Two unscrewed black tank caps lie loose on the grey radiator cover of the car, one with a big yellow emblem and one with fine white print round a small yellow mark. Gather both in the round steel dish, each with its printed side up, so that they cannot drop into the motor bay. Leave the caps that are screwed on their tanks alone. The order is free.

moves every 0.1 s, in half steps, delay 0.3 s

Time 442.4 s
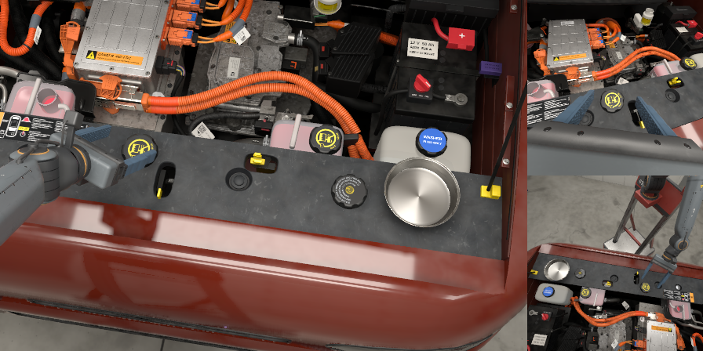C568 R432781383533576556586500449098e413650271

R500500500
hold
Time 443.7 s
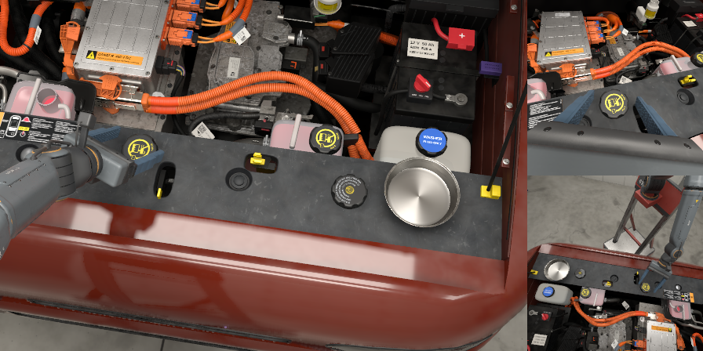C568 R434794388533576556586500449098e414658281

R500504500500500500460
hold
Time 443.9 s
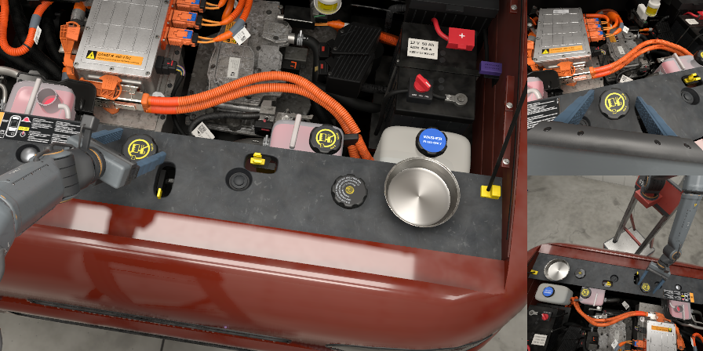C568 R434796389533576556586500449098e414660283

hold
R500500500500500500460
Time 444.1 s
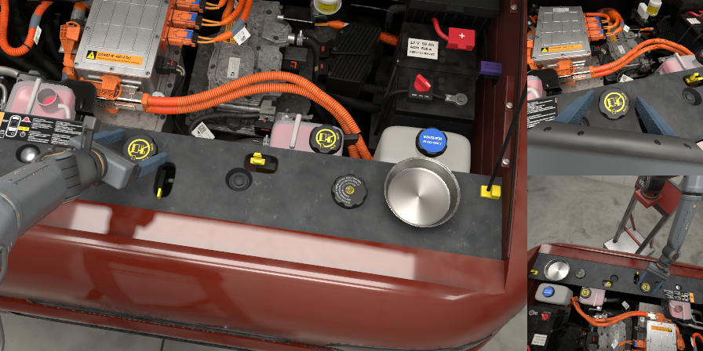C568 R435798389533576556586500450098e414661284

R500500500500500500490
R500500500500500500490
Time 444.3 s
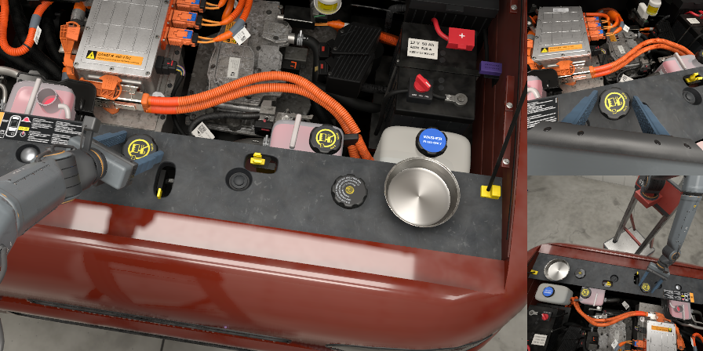C568 R435798389533576556586500449073e414661284

R500500500500500500490
hold
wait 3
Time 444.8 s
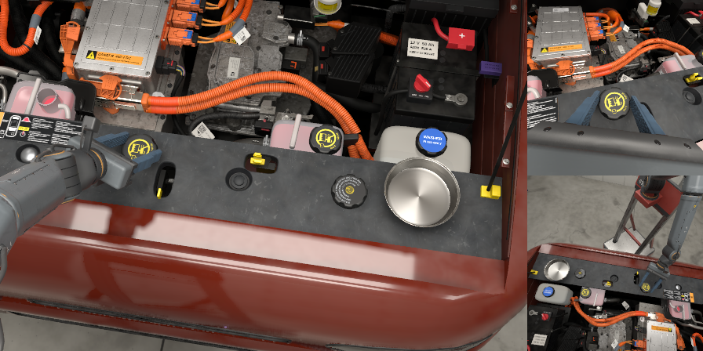C568 R435798389533576556586500449072e414661284

R500488496
R500472492
R505446484
R517428475500502500500
R544424468500506500500
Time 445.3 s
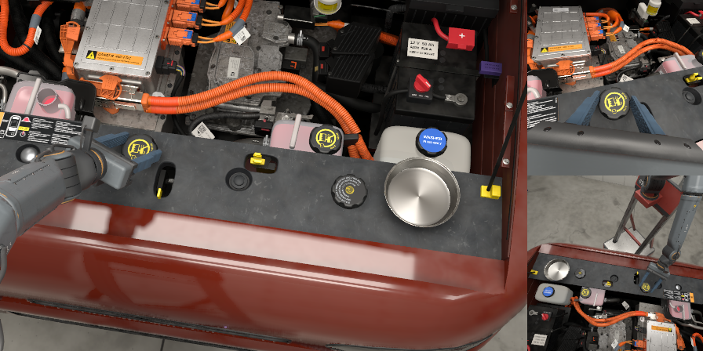C568 R435797389533576556586500449072e414661283

R570434469500510500500
R594456471500514500500
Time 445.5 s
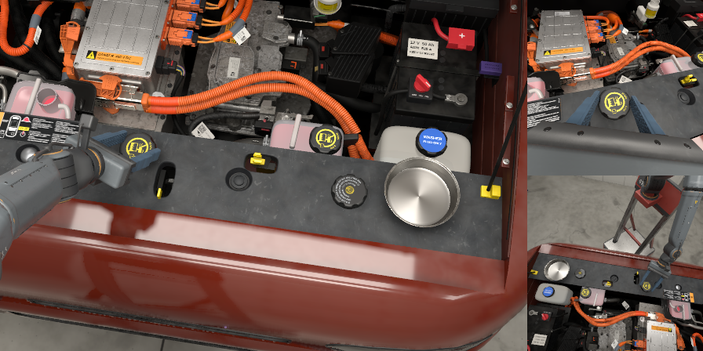C568 R435792388533576556586500449072e414657280

R609474473500516500500
R617492478500518500500
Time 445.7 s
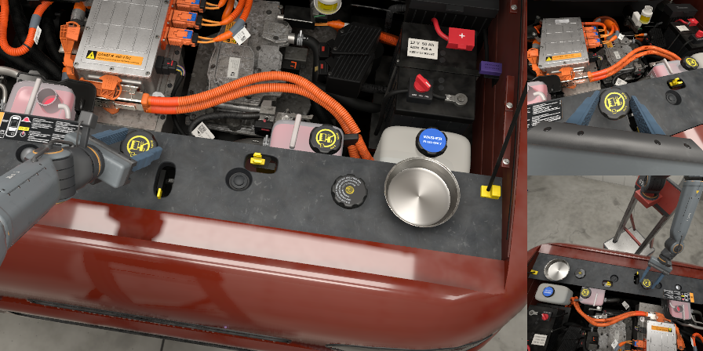C568 R439784384534576556585500448072e416652274

R619496480500520498500
R617500480500520498500
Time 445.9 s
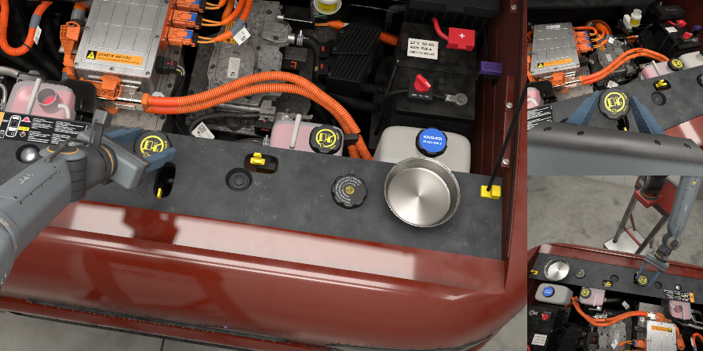C568 R448778381536576554583500444072e419649269

R619500480500520498500
R619500482500520498500
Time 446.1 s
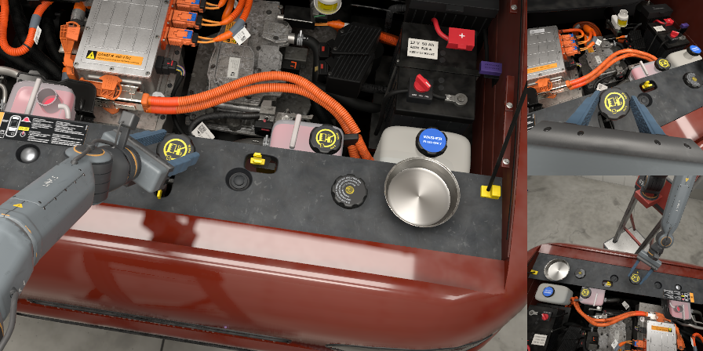C568 R460777379539576552579501439072e424648268

R617500482500520498500
R617498480500520498500
